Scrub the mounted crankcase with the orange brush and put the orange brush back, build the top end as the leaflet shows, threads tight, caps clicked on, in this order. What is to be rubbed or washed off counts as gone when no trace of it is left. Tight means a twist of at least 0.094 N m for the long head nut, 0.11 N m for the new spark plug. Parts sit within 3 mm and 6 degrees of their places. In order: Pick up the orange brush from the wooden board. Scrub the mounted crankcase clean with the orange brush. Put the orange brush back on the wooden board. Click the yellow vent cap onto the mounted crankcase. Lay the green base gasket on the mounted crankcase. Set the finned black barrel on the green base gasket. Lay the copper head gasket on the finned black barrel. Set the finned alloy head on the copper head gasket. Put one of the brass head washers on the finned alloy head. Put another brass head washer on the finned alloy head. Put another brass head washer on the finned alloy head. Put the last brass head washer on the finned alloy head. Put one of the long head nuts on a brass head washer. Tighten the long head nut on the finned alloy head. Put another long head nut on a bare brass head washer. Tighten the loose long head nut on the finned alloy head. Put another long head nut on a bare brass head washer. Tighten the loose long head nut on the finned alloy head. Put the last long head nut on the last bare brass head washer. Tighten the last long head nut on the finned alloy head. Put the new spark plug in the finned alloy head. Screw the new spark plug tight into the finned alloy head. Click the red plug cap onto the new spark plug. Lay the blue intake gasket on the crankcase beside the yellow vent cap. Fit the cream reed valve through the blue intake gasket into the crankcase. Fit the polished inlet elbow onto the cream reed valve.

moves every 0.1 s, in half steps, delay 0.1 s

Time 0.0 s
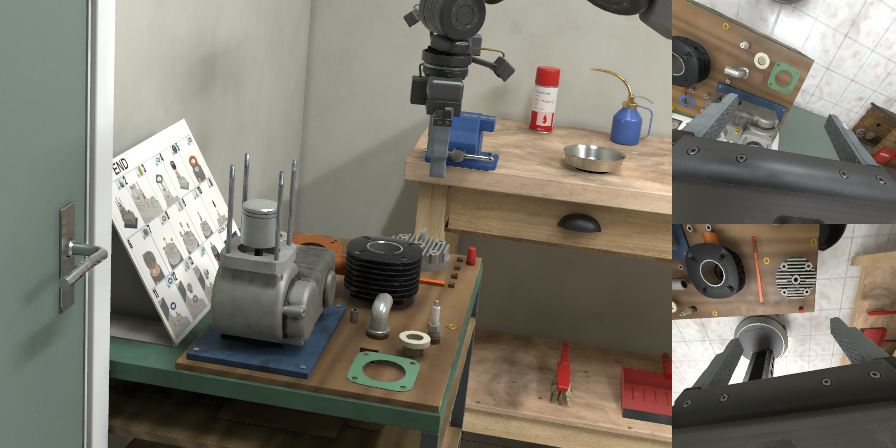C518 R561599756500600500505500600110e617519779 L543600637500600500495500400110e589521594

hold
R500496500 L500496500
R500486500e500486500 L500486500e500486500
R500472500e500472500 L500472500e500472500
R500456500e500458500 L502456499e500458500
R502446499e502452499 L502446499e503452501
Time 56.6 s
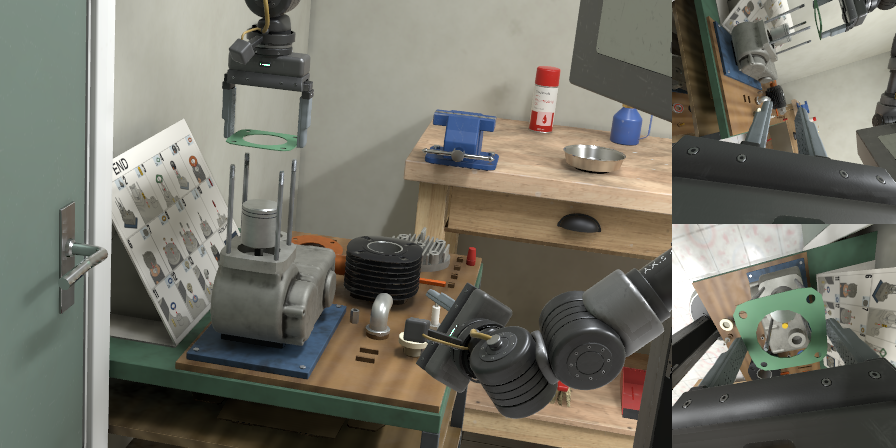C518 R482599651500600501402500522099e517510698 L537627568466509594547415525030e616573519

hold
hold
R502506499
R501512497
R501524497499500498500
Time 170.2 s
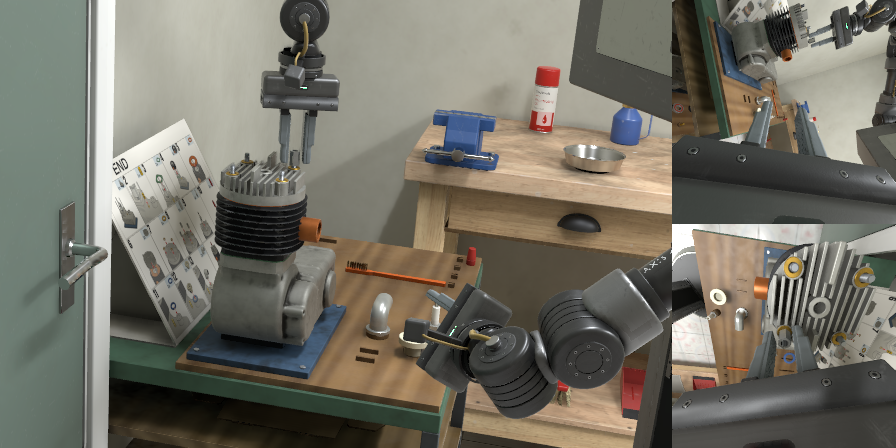C518 R493607657500600500403500476022e515508708 L537627568466509594547415525030e616573519

R500500500500380500500
R500500500500380500500e500500500
R500500500500378500500
R500500500500378500500e499504503
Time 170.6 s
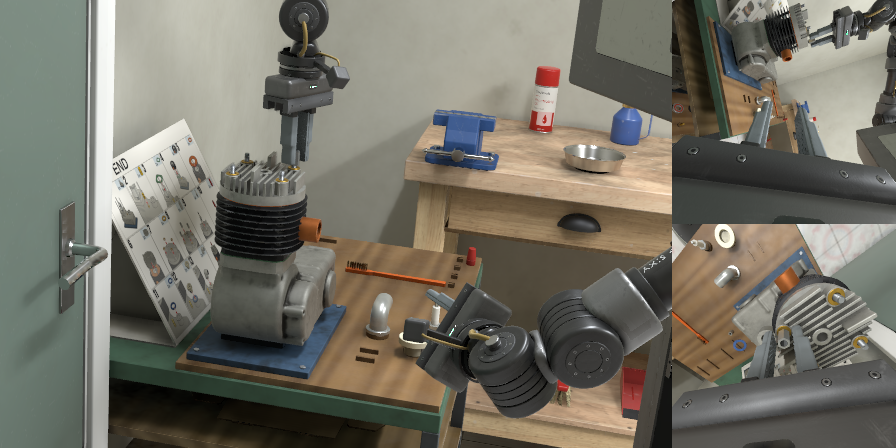C518 R493607657500600500459500409022e515508707 L537627568466509594547415525030e616573519

R500500500500380500500
R500500500498380501500e499504503
R500500500498380501500
R501498502500378500500e499502503
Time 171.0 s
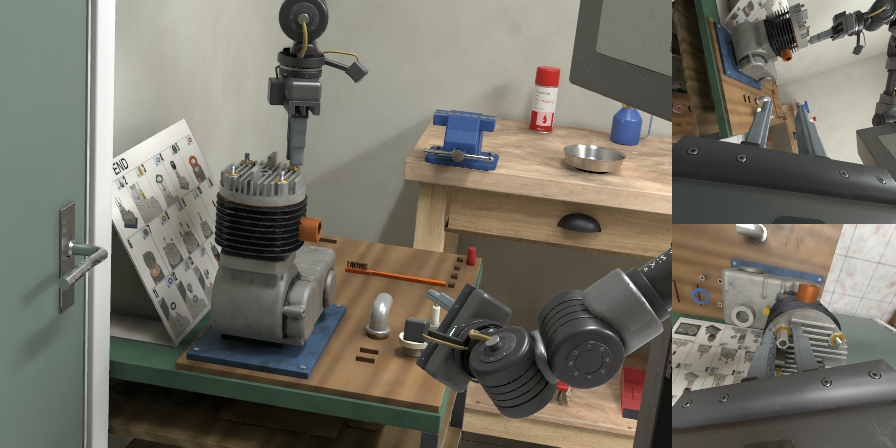C518 R493607657501600500537499407022e515508707 L537627568466509594547415525030e616573519

R501498502500380500500e498504501
R500500500500380500500
R500500500500380500500e500502500
R500500500500380500500
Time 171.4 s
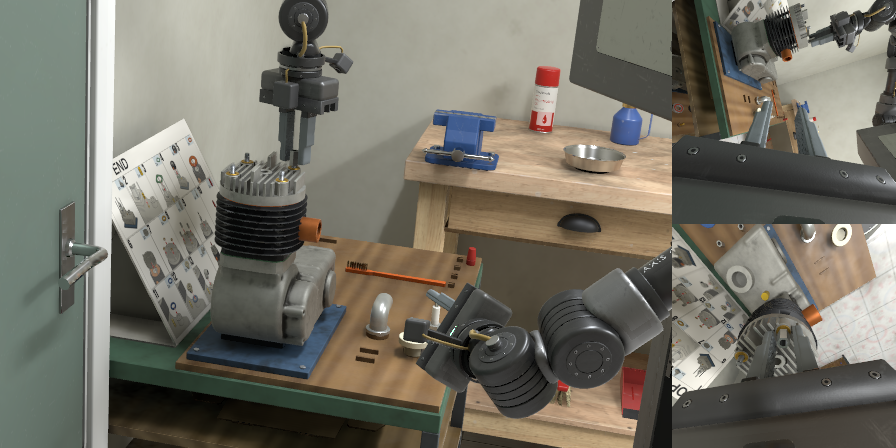C518 R493607657500600500593500463022e515508707 L537627568466509594547415525030e616573519

R500500500500380500500e498506507
R500500500500378500500
R501498502500378500500e499502503
R501498502500388500500
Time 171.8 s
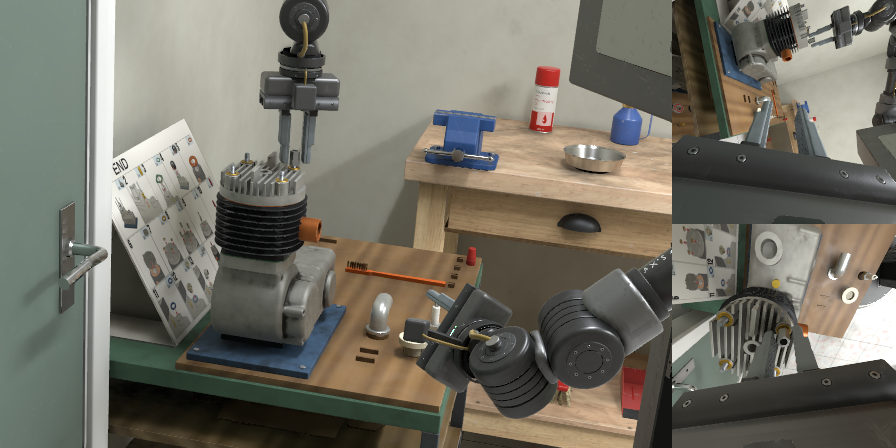C518 R493607657500600501591500541022e516508707 L537627568466509594547415525030e616573519

R500500500500426500500
R500500500500466500500
hold
R500500500500500500478
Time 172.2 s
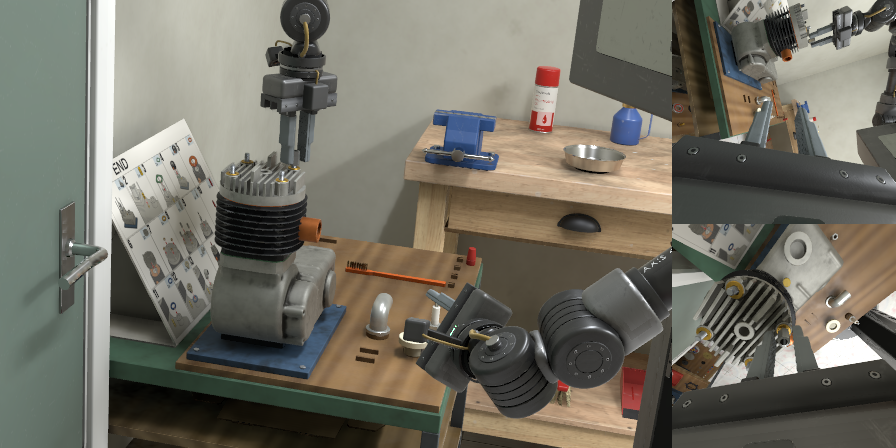C518 R493607657500600501572500569022e516507706 L537627568466509594547415525030e616573519

hold
hold
hold
R500498500500508500500
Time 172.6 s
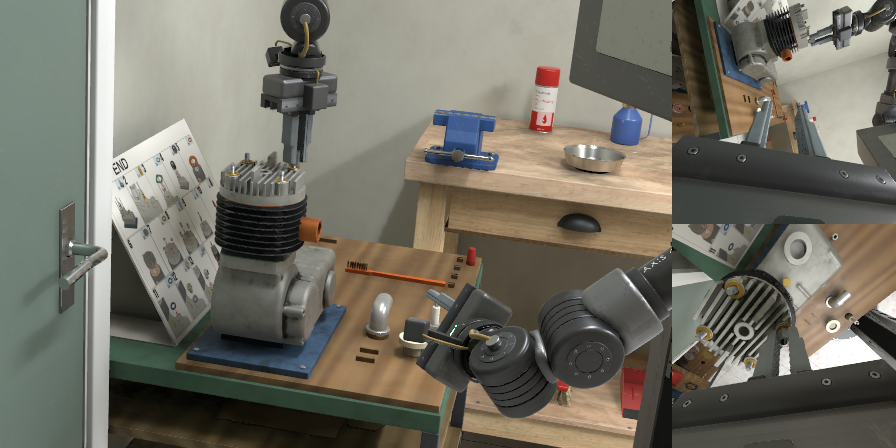C518 R493607657500600501573500569012e516507706 L537627568466509594547415525030e616573519

R500500500500546500500
R500500500500588500500
R500500500500614500500
R500500500500622500500
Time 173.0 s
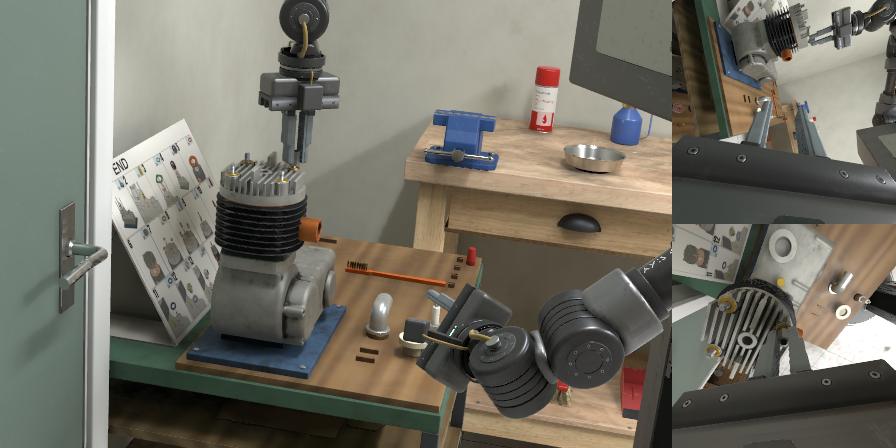C518 R493607657500600501596500528012e515510708 L537627568466509594547415525030e616573519

R500500500500624500500
R500500500500622500500
R502500499500622500500
R502500499500622500500e498512505
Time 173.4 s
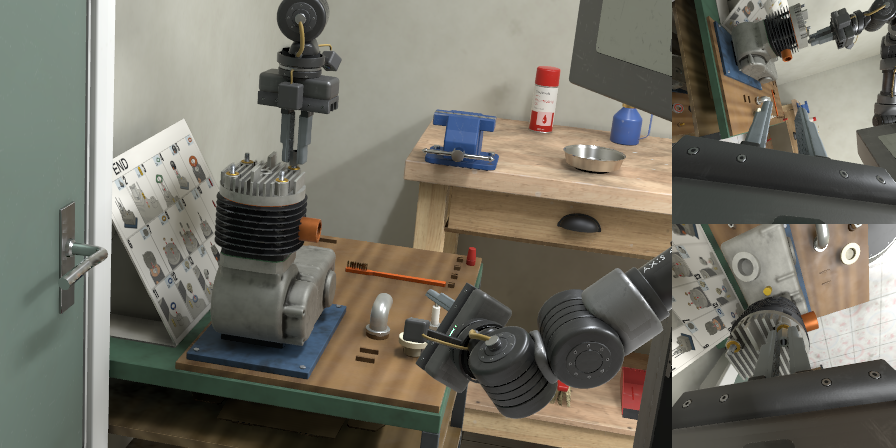C518 R493607657500600500586500449012e513516710 L537627568466509594547415525030e616573519

R502500499500620500500e500504504
R502500499500622500500e500502504
R502500499500622500500e500502504
R502500499500622500500e500500504
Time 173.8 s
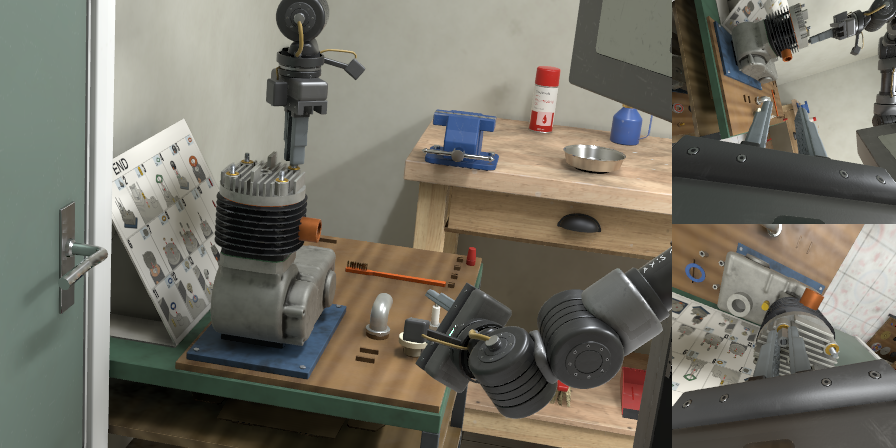C518 R493607657500600500532500405012e513516710 L537627568466509594547415525030e616573519

R502500499500624500500e500498500
R502500499500624500500e500500500
R501500497500624500500e501496502
R501500497500622500500
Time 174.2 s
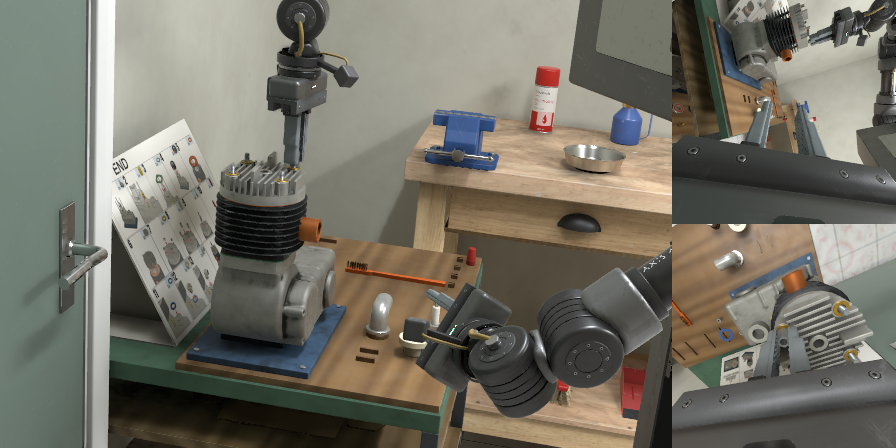C518 R493607658500600500444500417012e513516711 L537627568466509594547415525030e616573519

R501500497500622500500e500500500
R501500497500624500500
R501500497500622500500e501494497
R501500497500622500500
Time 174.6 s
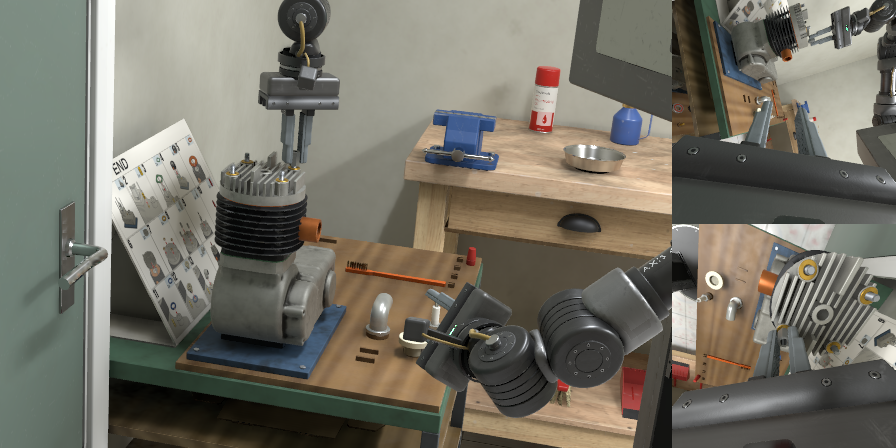C518 R493607658500600500401500485012e513517711 L537627568466509594547415525030e616573519

R501500497500622500500e502492493
R499500498500624500500
R499500498500622500500e502492493
R499500498500622500500
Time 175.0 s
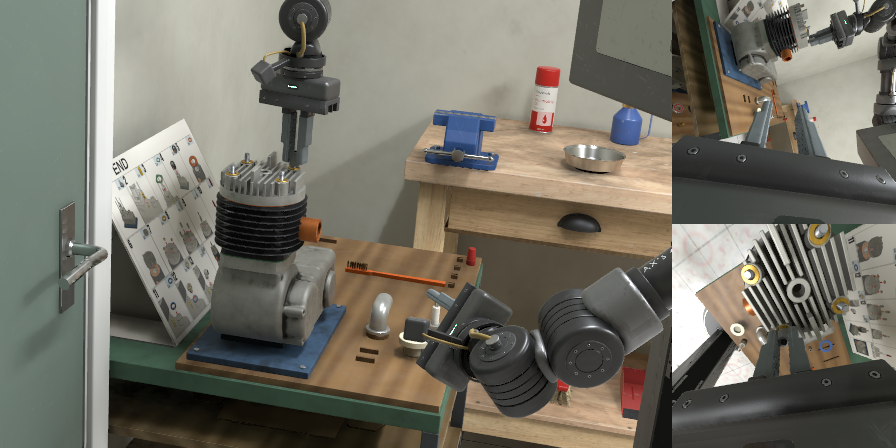C518 R493607658500600500421500562012e513517711 L537627568466509594547416525030e616573519

R499500498500622500500e499508503
R499500498500614500500
R499500498500578500500
hold
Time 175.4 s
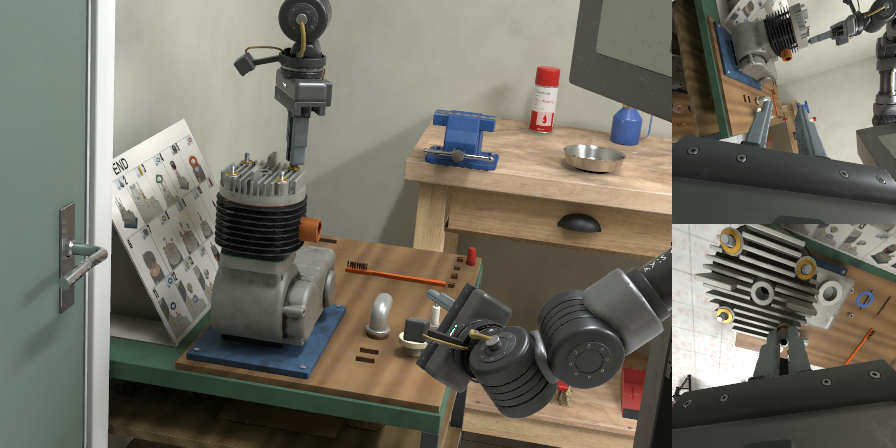C518 R493607658500600501482499598012e513519711 L537627568466509594547415525030e616573519

hold
R497500499500500500500
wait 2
R497500499500500500510
hold
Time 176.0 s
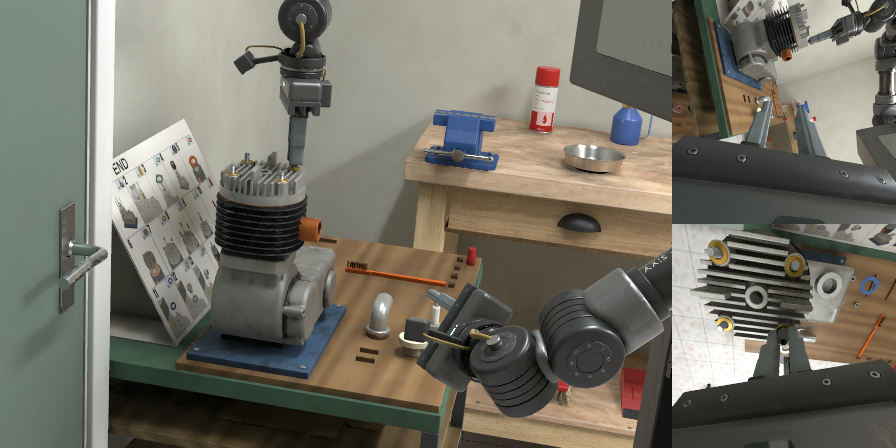C518 R493607658500600501485499599012e513519711 L537627568466509594547416525030e616573519

hold
R500500500
R503500501500476500500
R503498501500432500500e503480501
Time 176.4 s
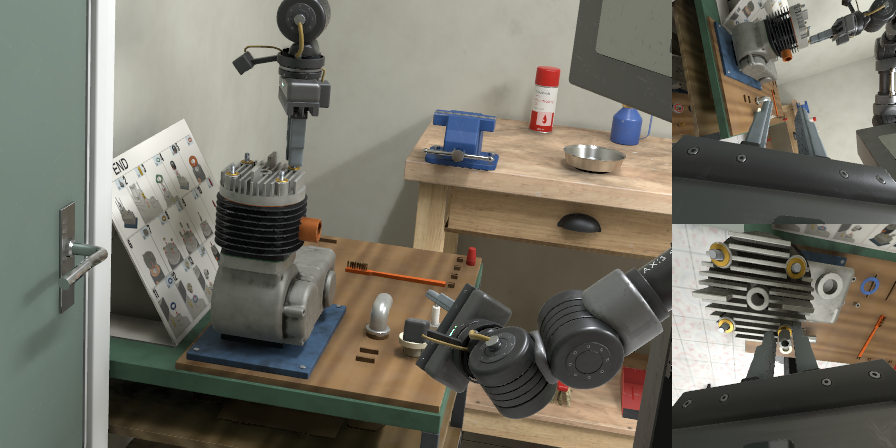C518 R493608657500600500484499599022e513519711 L537627568466509594547415525030e616573519

R501498502500398500500
R500498500500382500500
R500500500500380500500
R500500500500380500500e505474492
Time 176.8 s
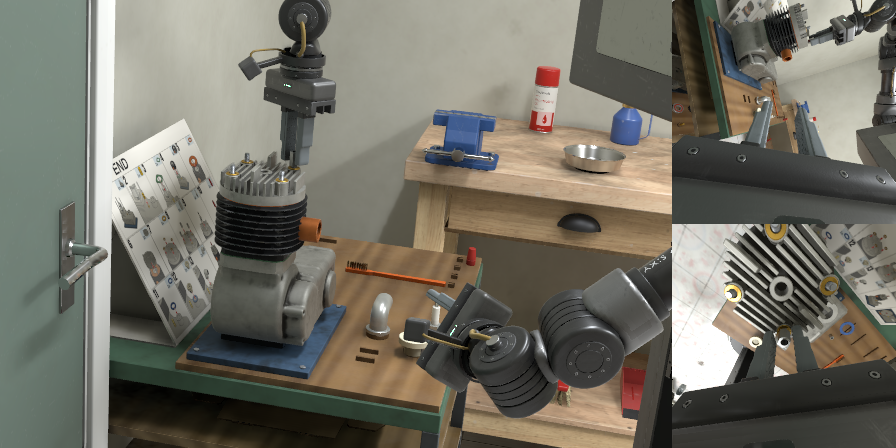C518 R493607657500600500420500561022e514515710 L537627568466509594547415525030e616573519

R500500500500378500500
R500498500500380500500
R500498500500380500500e507474489
R501500502500380500500
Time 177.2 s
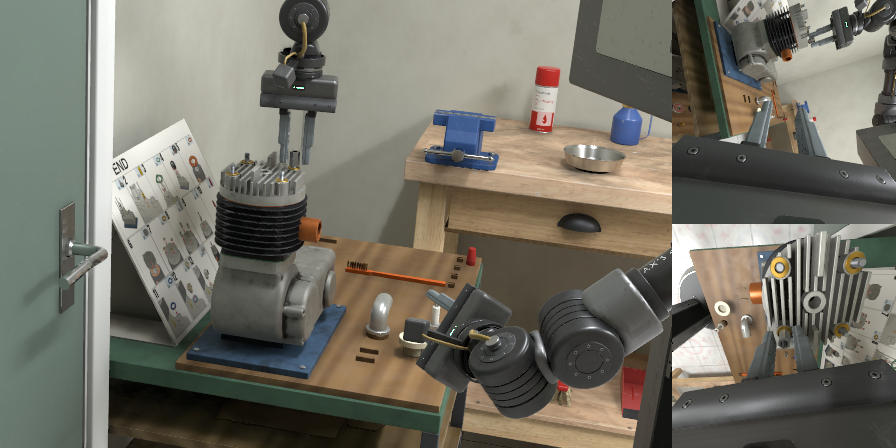C518 R493607657500600500401500485022e515510708 L537627568466509594547415525030e616573519

R501500502500378500500e503488497
R502500499500380500500
R500500500500380500500e500500500
R500498500500380500500e500500500
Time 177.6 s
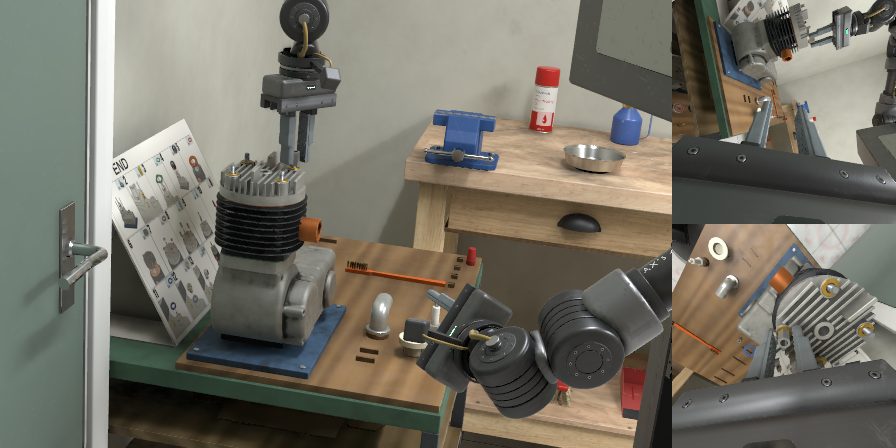C518 R493607657500600500443500418022e515508707 L537627568466509594547415525030e616573519

R501500502500380500500
R500500500500380500500e499504503
R500500500500380500500
R500498500500380500500e499504503
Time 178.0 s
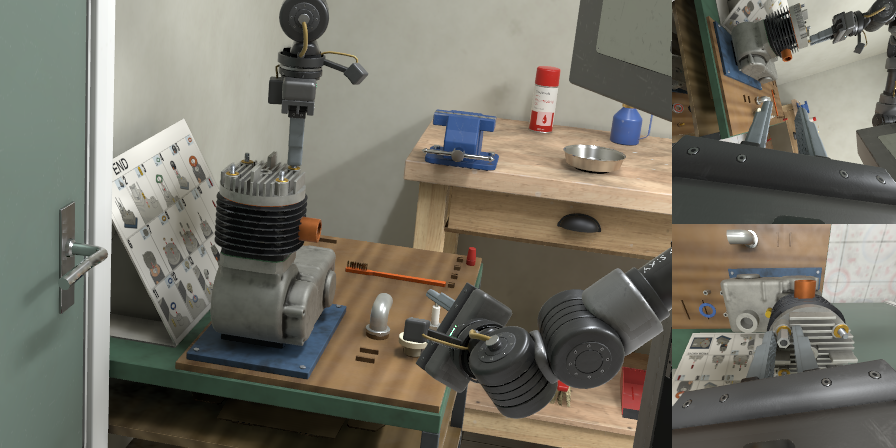C518 R493607657500600500519500402022e515508707 L537627568466509594547415525030e616573519

R501500502500378500500
R501500502500378500500e499504503
R500498500500378500500
R500498500500380500500e499504503
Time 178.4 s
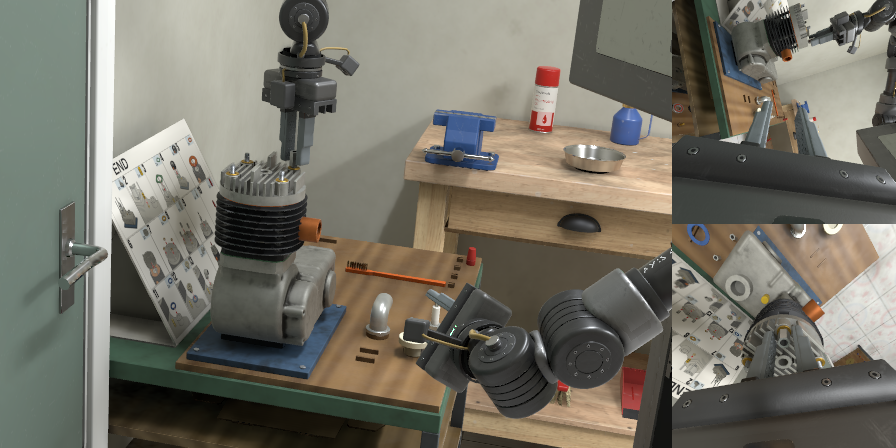C518 R493607657500600500579500438022e515508707 L537627568466509594547415525030e616573519

R500500500500380500500
R500500500499380498500e499504503
R500500500500378500500e500500500
R500498500500380500500e499502503
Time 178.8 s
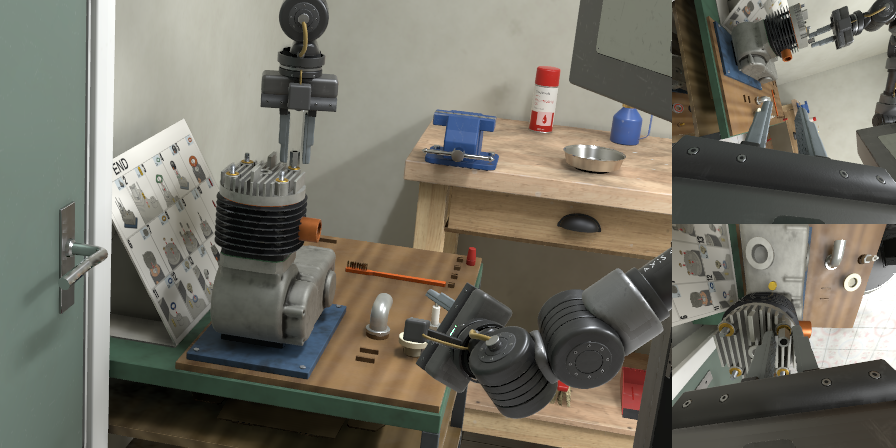C518 R493607657500600500599500514022e516508707 L537627568466509594547415525030e616573519

R501500502500402500500
R500500500500448500500
R500500500500482500500
hold
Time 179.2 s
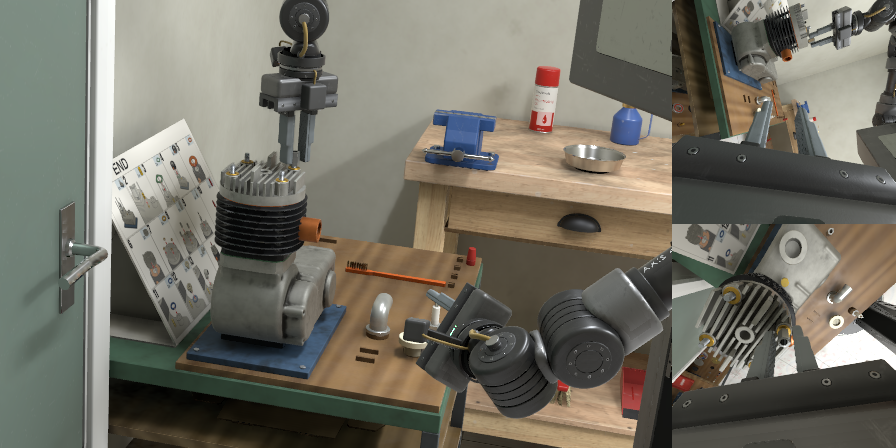C518 R493607657500600500578500563022e516507707 L537627568466509594547415525030e616573519

R501500502500500500478
R501500502
hold
hold
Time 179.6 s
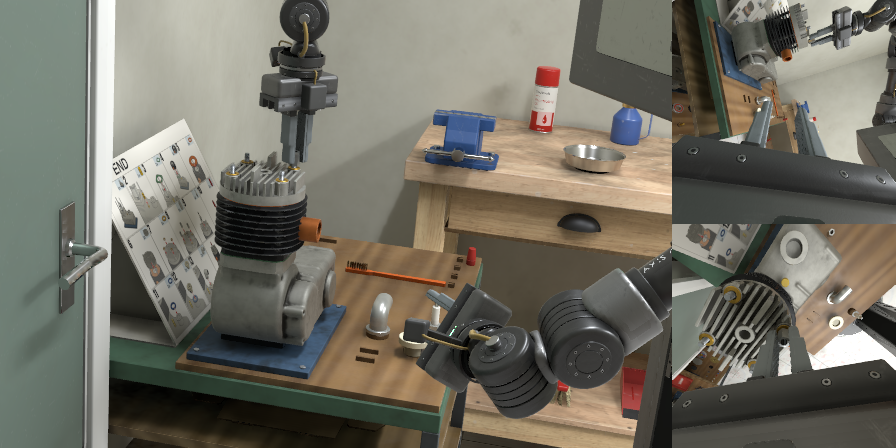C518 R493607657500600500578500563013e516507707 L537627568466509594547415525030e616573519

hold
hold
R500498500500524500500
R500500500500568500500
R502500499500604500500
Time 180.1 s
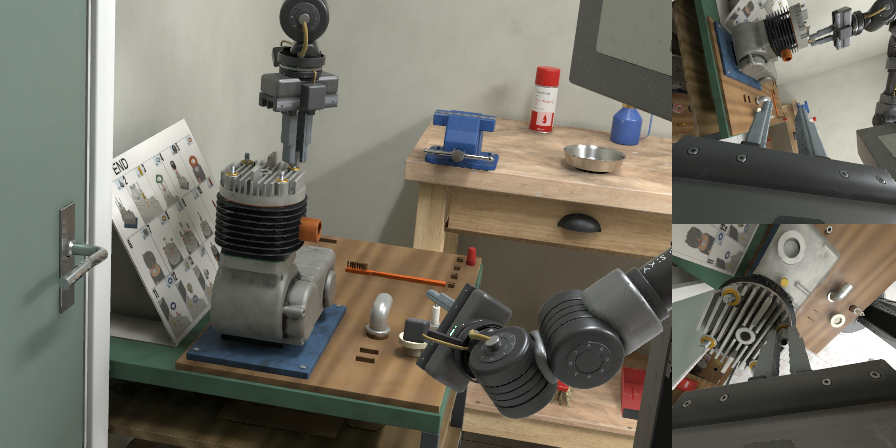C518 R493607657500600501588500548012e515508707 L537627568466509594547415525030e616573519

R502500499500620500500
R502500499500620500500
R502500499500620500500
R502500499500620500500
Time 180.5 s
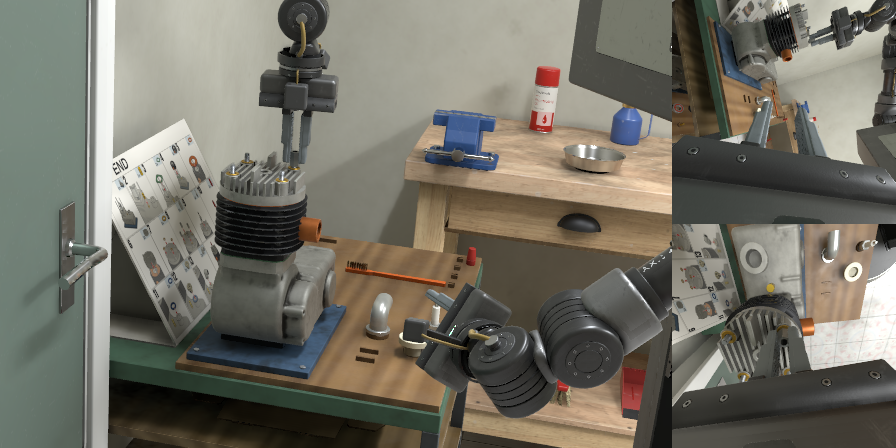C518 R493607657500600501595500470012e514514710 L537627568466509594547415525030e616573519

R502500499500620500500e496520508
R502500499500622500500e500502504
R501500497500620500500
R501500497500620500500e500500500
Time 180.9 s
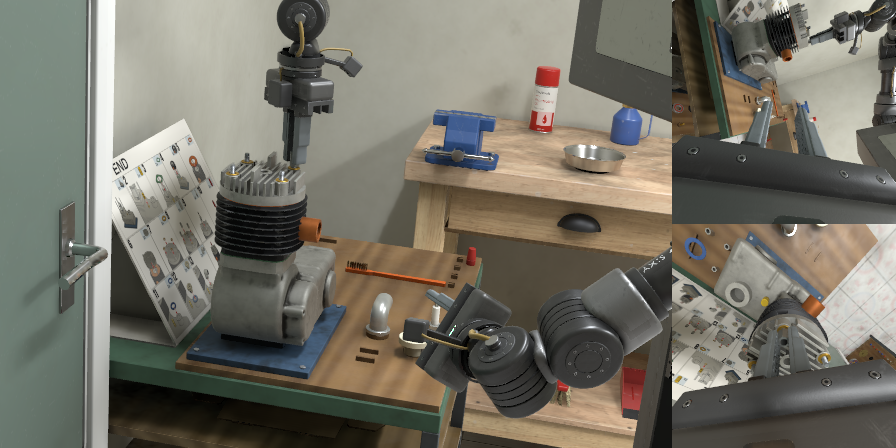C518 R493607657500600500545500411012e513516710 L537627568466509594547415525030e616573519

R501500497500620500500
R501500497500620500500e501496502
R501500497500620500500e500500500
R501500497500622500500e501492497
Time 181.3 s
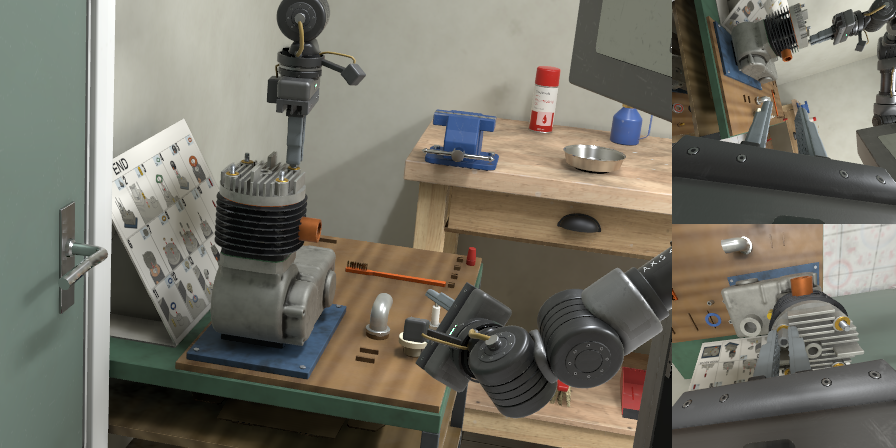C518 R493607657500600500476500403012e513517711 L537627568466509594547415525030e616573519

R499500498500622500500
R499500498500622500500e500500500
R499500498500620500500e500500500
R499500498500620500500e501496497
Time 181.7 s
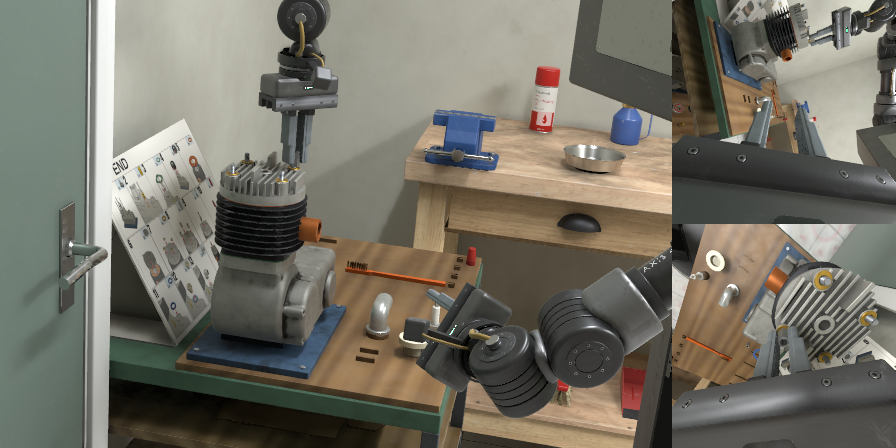C518 R493607657500600500413500451012e513517711 L537627568466509594547415525030e616573519

R499500498500622500500e500500500
R499500498500620500500e500500500
R499500498500622500500e500498496
R499500498500622500500
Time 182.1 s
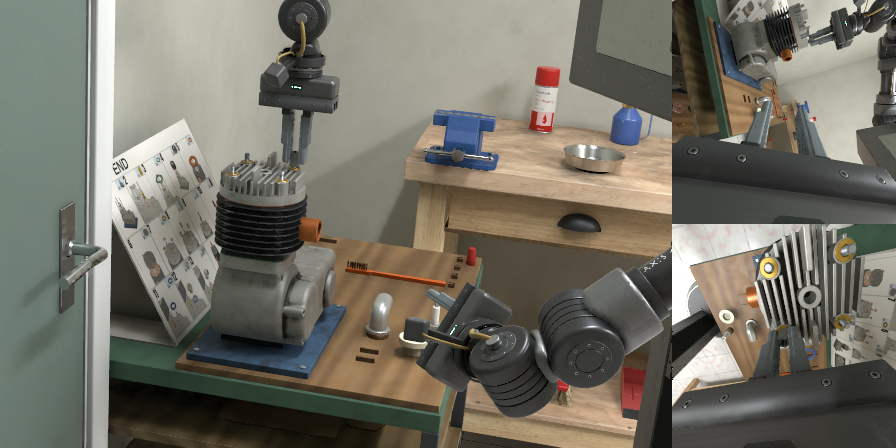C518 R493607657500600500407500538012e513516711 L537627568466509594547415525030e616573519

R499500498500622500500e500500500
R499500498500620500500
R499500498500620500500e499508503
R500500500500596500500
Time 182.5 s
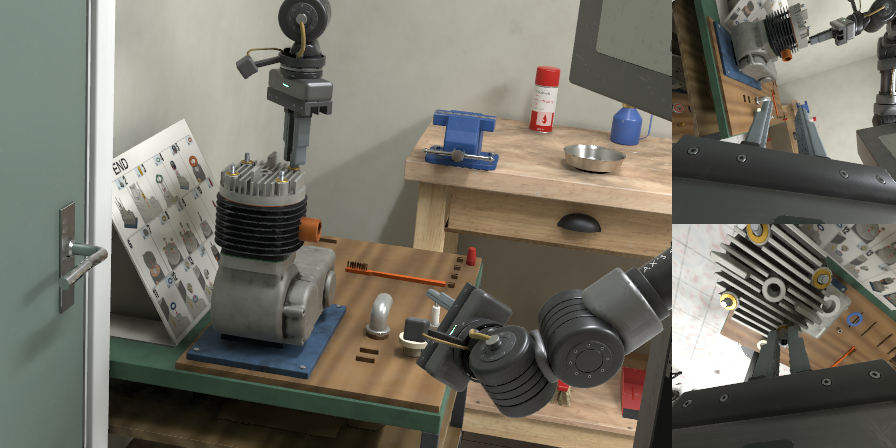C518 R493607657500600500464500593012e513518711 L537627568466509594547415525030e616573519

R500500500500554500500
hold
hold
hold
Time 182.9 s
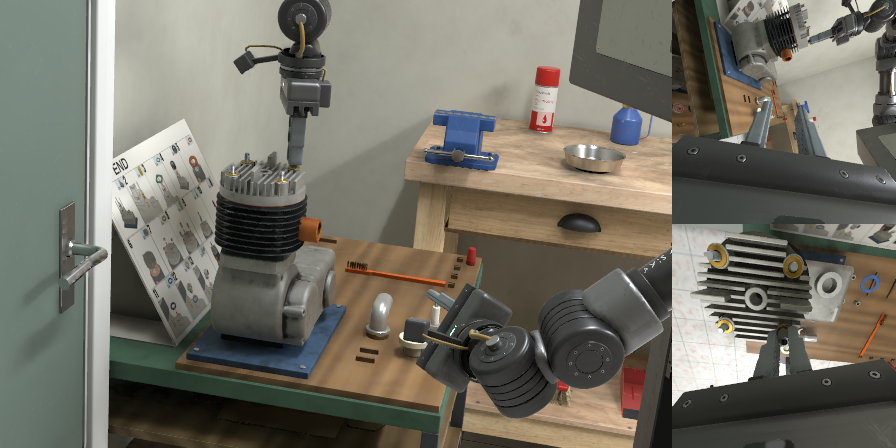C518 R493607657500600500487500599012e513519711 L537627568466509594547415525030e616573519

R499500498500500500510
hold
hold
hold
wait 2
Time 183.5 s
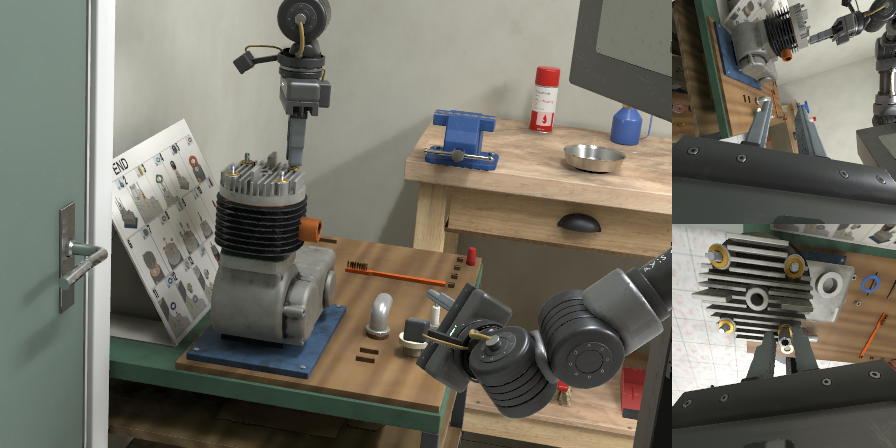C518 R493607657500600500487500599022e513519711 L537627568466509594547415525030e616573519

R501498502500476500500
R501498502500432500500
R500500500500396500500e503478497
R500500500500382500500
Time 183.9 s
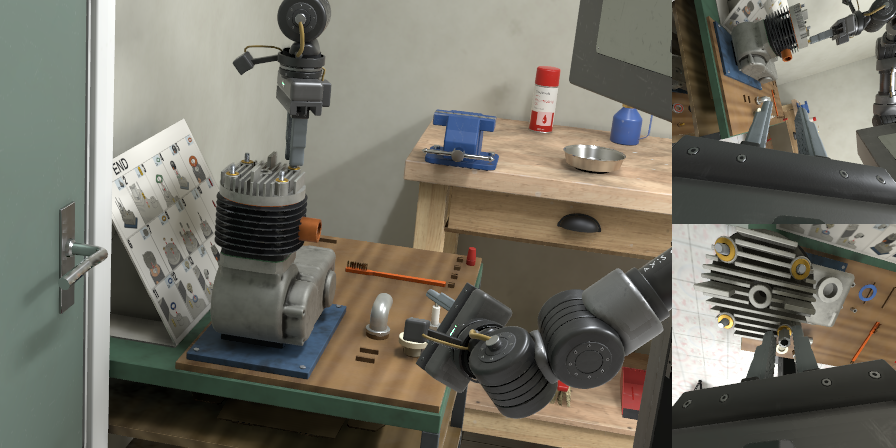C518 R493607657500600500461500592022e513517711 L537627568466509594547415525030e616573519

R500500500500380500500
R503500501500380500500e505474492
R501500502500380500500
R500498500500380500500
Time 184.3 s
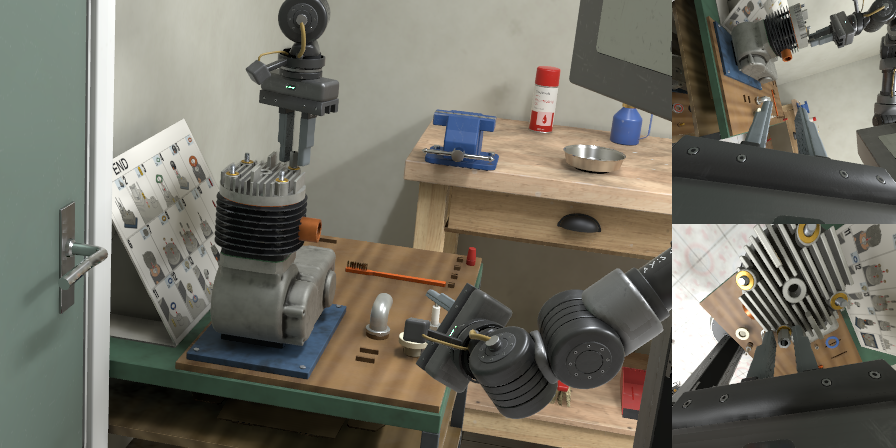C518 R493608657499600500407500536022e514512709 L537627568466509594547415525030e616573519

R500498500500378500500
R500498500500380500500
R501500502500380500500
R500500500500378500500e503492497
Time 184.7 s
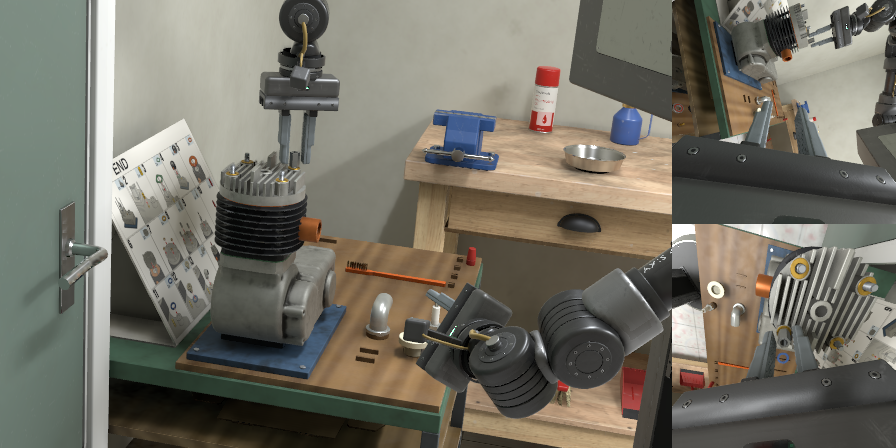C518 R493607657500600500409500458022e515508707 L537627568466509594547415525030e616573519

R502500499500380500500e500500500
R500500500500380500500e498508505
R500500500500380500500
R501502502500378500500e500502500
